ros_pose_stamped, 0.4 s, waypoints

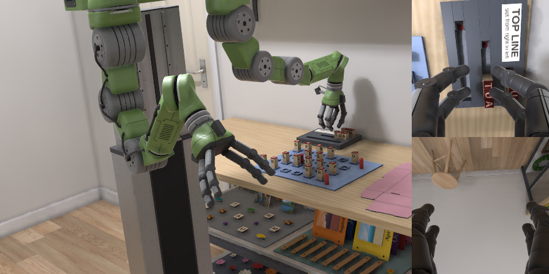R 566 -238 1083, 71 0 -71, 0 100 0, 126, tips 18 -74 147, 18 74 147, -18 74 147, -18 -74 147. L -8 755 878, -15 1 -99, 2 100 1, 31, tips 18 24 147, 18 -23 147, -18 -22 147, -18 22 147. Base. Camera 1406 -957 1518, -76 58 -28, 63 77 -10
right_pose: {position: {x: 0.5660, y: -0.2376, z: 1.0833}, orientation: {x: -0.001, y: 0.924, z: -0.002, w: 0.382}}
right_gripper: {position: 0.1261}
right_thumb: {thumb_x: 0.0184, thumb_y: -0.0738, thumb_z: 0.1467}
right_index: {index_x: 0.0184, index_y: 0.0737, index_z: 0.1467}
right_middle: {middle_x: -0.0184, middle_y: 0.0737, middle_z: 0.1467}
right_ring: {ring_x: -0.0184, ring_y: -0.0737, ring_z: 0.1467}
left_pose: {position: {x: -0.0083, y: 0.7548, z: 0.8776}, orientation: {x: -0.009, y: -0.997, z: -0.004, w: 0.077}}
left_gripper: {position: 0.0313}
left_thumb: {thumb_x: 0.0184, thumb_y: 0.0240, thumb_z: 0.1466}
left_index: {index_x: 0.0184, index_y: -0.0233, index_z: 0.1473}
left_middle: {middle_x: -0.0184, middle_y: -0.0218, middle_z: 0.1468}
left_ring: {ring_x: -0.0184, ring_y: 0.0220, ring_z: 0.1465}
base: {forward: 0.0000, left: 0.0000, turn_left: 0.000}

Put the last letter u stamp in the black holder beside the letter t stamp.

right_pose: {position: {x: 0.5662, y: -0.2382, z: 1.0829}, orientation: {x: 0.000, y: 0.926, z: 0.000, w: 0.377}}
left_pose: {position: {x: 0.0156, y: 0.6624, z: 0.8881}, orientation: {x: -0.257, y: -0.961, z: -0.025, w: 0.095}}
left_gripper: {position: 0.0295}
left_thumb: {thumb_x: 0.0184, thumb_y: 0.0227, thumb_z: 0.1468}
left_index: {index_x: 0.0184, index_y: -0.0225, index_z: 0.1463}
left_middle: {middle_x: -0.0184, middle_y: -0.0222, middle_z: 0.1467}
left_ring: {ring_x: -0.0184, ring_y: 0.0224, ring_z: 0.1465}
base: {forward: 0.0001, left: 0.0000, turn_left: -0.001}
